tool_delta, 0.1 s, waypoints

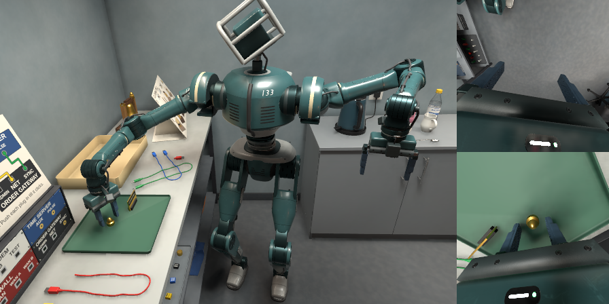R -461 717 833, 1 100 -1, -56 0 -83, 50. L 443 513 758, 0 100 0, 95 0 -32, 110. Base. Camera 750, -2 49 87, 100 4 0

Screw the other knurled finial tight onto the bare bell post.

R500500504500500501499 B500500500
